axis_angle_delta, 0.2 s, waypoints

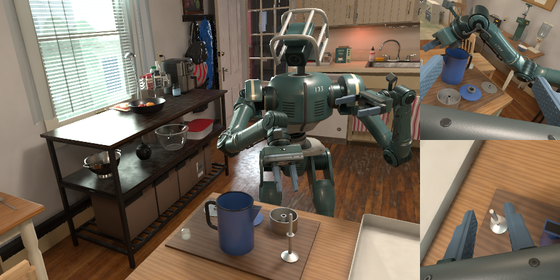R 683 -149 227, 68 8 -72, 13 -99 1, 34. L 412 94 379, 31 -95 -7, -94 -32 11, 110. Base. Camera 1487 -274 673, -93 -10 -34, -8 99 -7

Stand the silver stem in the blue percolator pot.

right position: 2.0 1.3 -2.2; rotation: -0.06 0.93 -0.37 4.1
left position: 0.0 0.0 0.0
